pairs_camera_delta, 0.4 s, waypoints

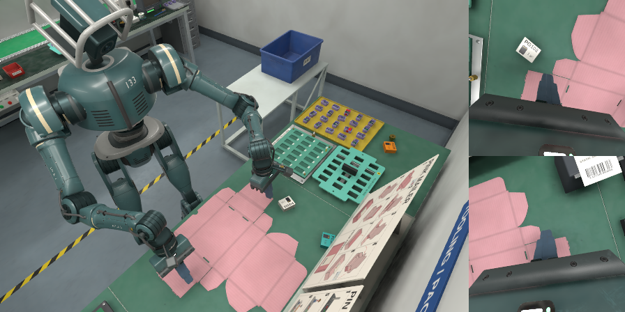R -135 354 836, 39 83 39, -72 54 -44, 0. L 123 135 1020, 22 74 64, -61 61 -50, 0. Base. Camera 1755, -6 -67 -74

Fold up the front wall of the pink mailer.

R: position x=+10 y=+58 z=+65 rotation rx=-2.4 ry=+1.3 rz=-1.6 | L: position x=+12 y=+61 z=+62 rotation rx=-0.3 ry=+0.2 rz=+0.3 | base forward=+0 left=+0 turn_left=+0.0
